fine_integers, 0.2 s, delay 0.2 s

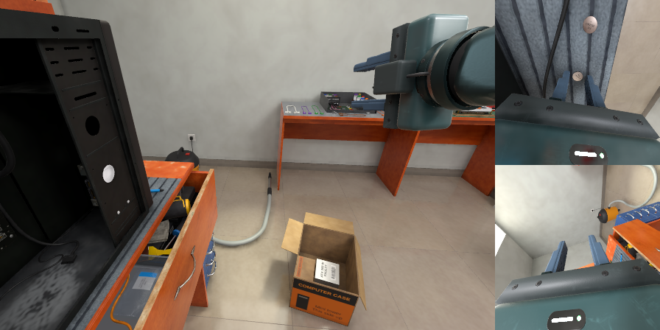R 483 -174 1299, 95 19 -25, -25 -4 -97, 41. L 401 592 960, 1 2 -100, 32 95 2, 30. Base. Head 0 29. Camera 120 0 1360, 88 0 -48, 0 -100 0
48308,-17377,129904,-14920,12301,-9449,4145,40077,59199,95989,5163,30947,255,2978,0,0,0,13,4977

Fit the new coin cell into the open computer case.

48315,-17383,129900,-14920,12301,-9450,4145,40069,59209,95481,5160,30946,253,2978,-1,-3,0,14,4975
